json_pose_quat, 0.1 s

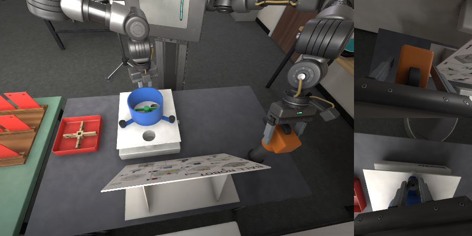R 388 -35 128, 0 0 -100, -59 81 0, 27. L 606 478 227, 39 12 -91, 30 -95 0, 88. Base. Camera 906 170 667, -58 -5 -81, -16 99 5
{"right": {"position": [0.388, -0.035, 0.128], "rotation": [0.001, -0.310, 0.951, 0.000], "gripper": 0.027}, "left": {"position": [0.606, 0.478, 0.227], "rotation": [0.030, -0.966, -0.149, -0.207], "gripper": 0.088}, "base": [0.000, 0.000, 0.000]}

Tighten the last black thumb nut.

{"right": {"rotation": [0.001, -0.317, 0.948, 0.000], "gripper": 0.000}, "left": {"position": [0.606, 0.478, 0.228]}}
